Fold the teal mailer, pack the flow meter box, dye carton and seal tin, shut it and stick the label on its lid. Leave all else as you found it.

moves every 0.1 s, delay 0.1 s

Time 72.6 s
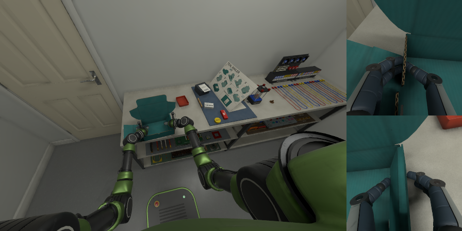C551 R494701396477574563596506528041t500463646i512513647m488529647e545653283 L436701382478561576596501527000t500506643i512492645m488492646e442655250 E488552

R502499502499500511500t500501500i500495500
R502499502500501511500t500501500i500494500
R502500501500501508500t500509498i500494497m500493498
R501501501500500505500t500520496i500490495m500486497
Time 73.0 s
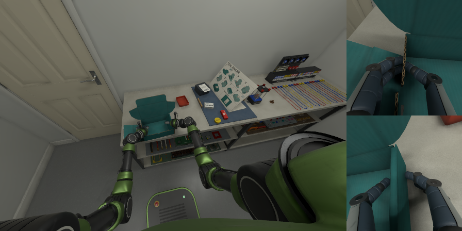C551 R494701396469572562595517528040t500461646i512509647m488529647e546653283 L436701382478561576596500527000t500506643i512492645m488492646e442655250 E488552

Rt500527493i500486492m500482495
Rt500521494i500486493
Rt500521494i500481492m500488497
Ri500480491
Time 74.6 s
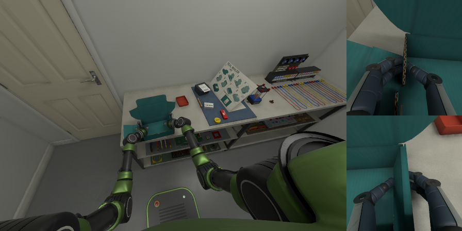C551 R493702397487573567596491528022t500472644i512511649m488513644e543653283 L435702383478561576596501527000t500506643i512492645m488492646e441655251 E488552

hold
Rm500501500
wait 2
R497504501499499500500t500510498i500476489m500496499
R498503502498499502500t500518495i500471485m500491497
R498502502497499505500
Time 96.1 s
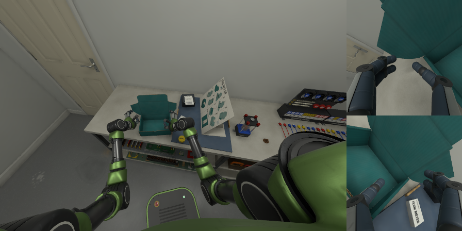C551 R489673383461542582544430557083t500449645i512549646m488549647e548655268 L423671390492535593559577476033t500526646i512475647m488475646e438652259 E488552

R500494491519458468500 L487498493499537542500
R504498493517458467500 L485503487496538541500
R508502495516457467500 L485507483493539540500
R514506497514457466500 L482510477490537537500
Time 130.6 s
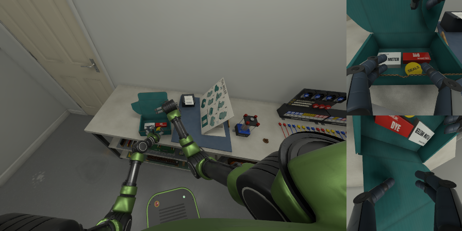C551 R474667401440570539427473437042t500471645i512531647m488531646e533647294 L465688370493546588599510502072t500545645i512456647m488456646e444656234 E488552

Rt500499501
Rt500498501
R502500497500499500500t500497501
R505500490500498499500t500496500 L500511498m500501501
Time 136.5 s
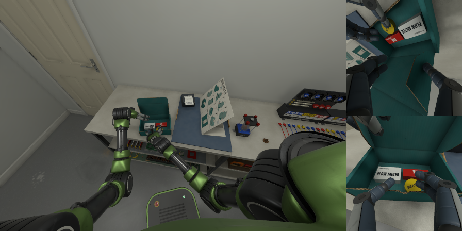C551 R464688370494546588598486514043t500471645i512531647m488531646e547656263 L446668386552574541421524556075t500548646i512456647m488456647e439649271 E488552

Rt500492502 L522497532503495496500t500494500
L514498532503496497500t500496500
Rt500492501 L508499526
R502512498500500496500t500492501 L504499518501498498500t500499500
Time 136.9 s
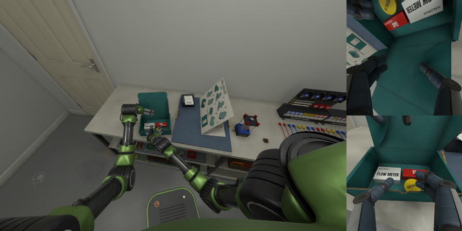C551 R464688370494546588598486514045t500469646i512531647m488531646e546656263 L453667396553570547419526552068t500541645i512456647m488456647e442646277 E488552

Lt500501501
Lt500503501
Rt500492501 L500500499
L499500495500501501500t500504500
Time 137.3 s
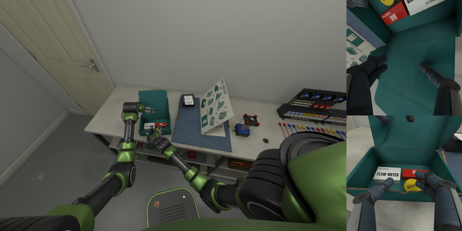C551 R464688370493546588598486514045t500469645i512531647m488531646e547656263 L454666400553570548418527551068t500541645i512456647m488456647e442644280 E488552

R501509499 L494501484499503502500t500504500
R501506498t500492501 L488501473498504502500t500505500
R501497499499500496500t500492501 L476502465497506503500
R503488500498501497500 L466503462496507504500t500503500
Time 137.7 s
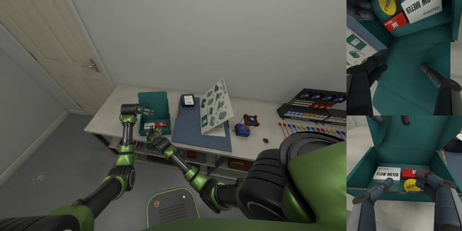C551 R464688370494547588598486514046t500467646i512531647m488531646e546656263 L452667393553571546419526553071t500545646i512456647m488456647e441646277 E488552

R510480507493502501500 L459499465494503500500t500502500
R520475512488503507500t500500499 L460491470493495494500t500501500
R537475512483503514500t500505499 L474475475491482484500t500499500
R551478507482503520500t500506499 L492461480491471476500
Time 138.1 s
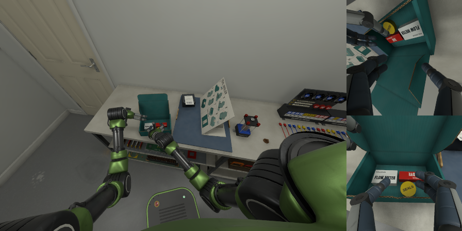C551 R470682372494556583599491513052t500462646i512531647m488531646e547656263 L439666381555573541420532551073t500547646i512456647m488456647e438649270 E488552

R561484501483502526500t500505500 L513451490491463470500
R562493498485501530500 L527448501493458468500t500499500
R555507507485499533500 L540452516495455468500
R544520520485498534500 L548458526496454469500
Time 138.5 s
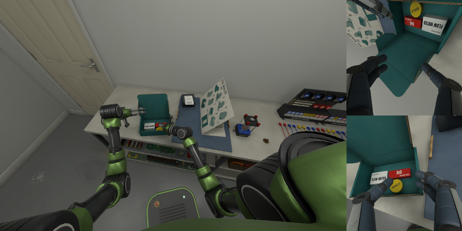C551 R489678373475568569596525510046t500468646i512531647m488531646e552656258 L443648379556557561424564509072t500546646i512456647m488456647e438649269 E488552

R533526536487497532500 L552468534497454470500
R524525543489497528500 L553478536498454470500
R516517537493498521500 L551490534499453472500
R510510525496499513500 L547499529499455473500
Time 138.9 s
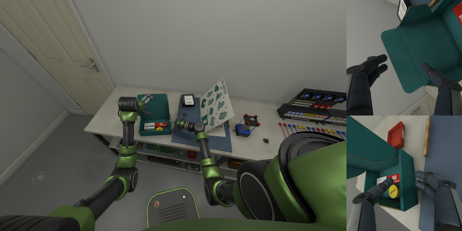C551 R499686383450564558582557507046t500468646i512531647m488531646e551656266 L458638390535544583453585475072t500545646i512456647m488456647e445646276 E488552

R504503511498500506500 L537505520499462478500
R501500503 L526506512499472484500
L513505505499484491500
hold
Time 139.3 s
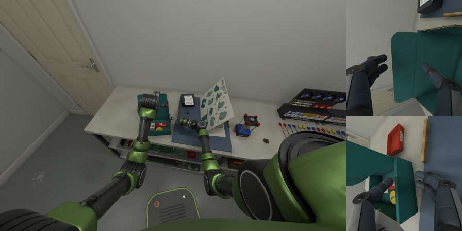C551 R502688389442560555574567505046t500468646i512531647m488531646e551655274 L472639399502539592497592461072t500545646i512456647m488456647e454643281 E488552

hold
hold
hold
hold
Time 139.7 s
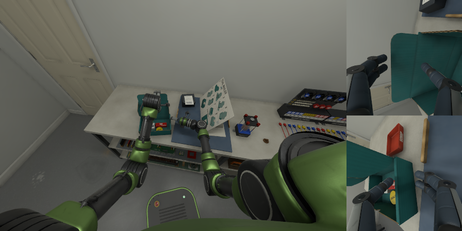C551 R502688389442560555574567505046t500468646i512531647m488531646e551655274 L473639400500540592500592460072t500545646i512456647m488456647e456642281 E488552

hold
R499499498
R498499498 L498499499
hold
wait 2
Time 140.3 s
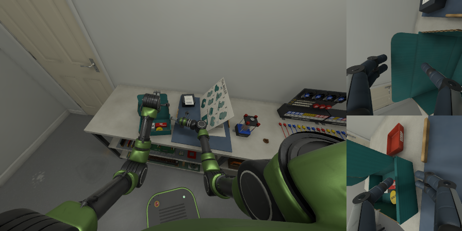C551 R501688389442560555574567505046t500468646i512531647m488531646e551655274 L473639400500540592500592460072t500545646i512456647m488456647e455642281 E488552

R500502499 L499502504499499500500
R500505499 L499504510498499500500
R500509499 L499509516497500500500
R500512500 L499512517
R500513500 L499515511501500499500
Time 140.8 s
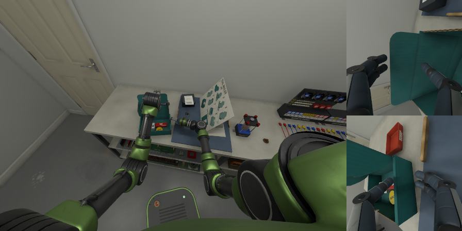C551 R501690389442560555574567505046t500468646i512531647m488531646e551655274 L472641403499541591500591459072t500545646i512456647m488456647e456640284 E488552

R500512499 L500514503508500499500
R499509498 L501513491520500500500
R499508498 L501510483532500500500
Rt500505499 L501512478541500500500
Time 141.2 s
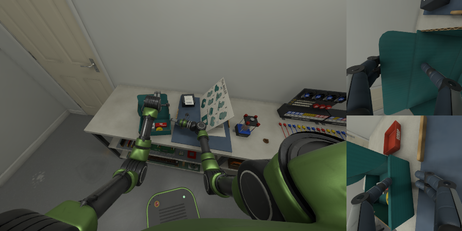C551 R502693390441559555574567505050t500464646i512531647m488531646e551654275 L472646406499534594500594466072t500545646i512456647m488456647e455643280 E488552

R498507498500499499500 L500514479544500500500i500502500
Rt500507499 L501518483541500500500m500501499
Rt500508499 L500521487535500500500
Rt500509499 L501524490530500500500t500503500i500503499m500502499
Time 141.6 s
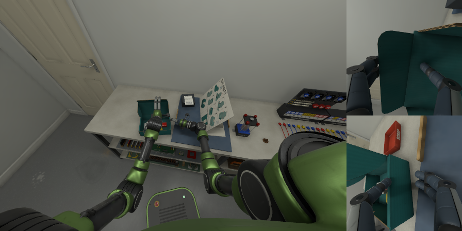C551 R501694391441558556573568506050t500464645i512531647m488531646e551654277 L473649400498485599499599515071t500543645i512454647m488455647e451652260 E488552

R498506498499500498500 L501526493523501500500t500505500i500504499
Rt500510499 L502528496516502499500m500503500
Rt500511499 L501526498511502499500t500505500i500504500
Rt500512499 L501516497507501500500t500504500i500504500
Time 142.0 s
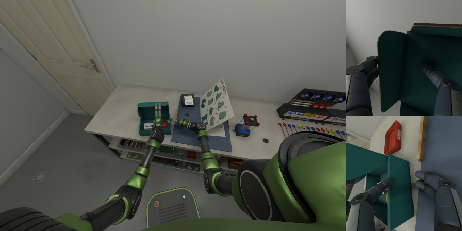C551 R501694391440558555573568506050t500464645i512531647m488531646e551654277 L473655397498458591499591542072t500543645i512454646m488454646e450653257 E488552

L501502494t500504500i500504500m500504500
Rt500512499 L500483487501500500500i500504500
L501468480499500500500i500504500
Rt500513499 L506460473497501506500t500500501
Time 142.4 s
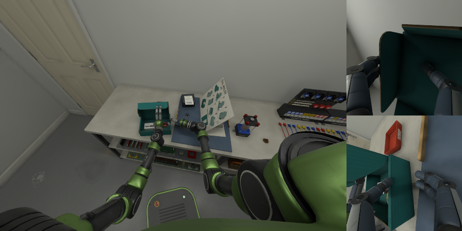C551 R501693390440558555573568507048t500465645i512531647m488531646e551654277 L474658395500452587500587548074t500547645i512456646m488456646e450653256 E488552

L513460469495502514500t500498500
L521463468492503528500m500499500
Rt500514499 L527465471489505539500t500498500i500498501
L527465482486507547500i500497500m500498500
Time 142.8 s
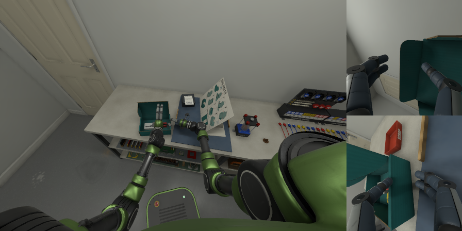C551 R501693390440558555573569507048t500466646i512531647m488531646e551654277 L478645385508458590487589543071t500546645i512459646m488458646e448655245 E488552

L523464493484509549500
Rt500514498 L516465506481511549500i500499500
L510469515479514548500
Rt500514497 L504475523477517547500
